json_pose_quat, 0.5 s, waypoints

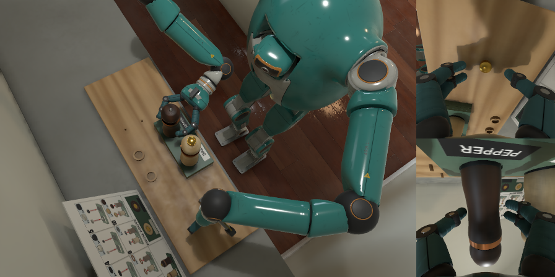R 476 -6 103, 93 25 -26, -25 97 0, 66, tips 0 -42 141, 12 41 142, -12 41 143. L 518 280 45, 0 0 -100, 99 17 0, 66, tips 0 42 141, 12 -41 143, -12 -41 142. Base. Camera 647 326 1010, -25 -24 -94, -84 54 9
{"right": {"position": [0.476, -0.006, 0.103], "rotation": [0.602, -0.100, 0.788, 0.079], "gripper": 0.066, "thumb": [0.000, -0.042, 0.141], "index": [0.012, 0.041, 0.142], "middle": [-0.012, 0.041, 0.143]}, "left": {"position": [0.518, 0.280, 0.045], "rotation": [0.001, 0.644, 0.765, -0.002], "gripper": 0.066, "thumb": [0.000, 0.042, 0.141], "index": [0.012, -0.041, 0.143], "middle": [-0.012, -0.041, 0.142]}, "base": [0.000, 0.000, 0.000]}

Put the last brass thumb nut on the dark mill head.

{"right": {"position": [0.475, -0.007, 0.103], "gripper": 0.052, "thumb": [0.000, -0.037, 0.134], "index": [0.012, 0.032, 0.130], "middle": [-0.012, 0.032, 0.131]}, "left": {"position": [0.519, 0.281, 0.039], "rotation": [0.003, 0.644, 0.765, 0.002], "gripper": 0.037, "thumb": [0.000, 0.030, 0.129], "index": [0.012, -0.023, 0.130], "middle": [-0.012, -0.022, 0.130]}}
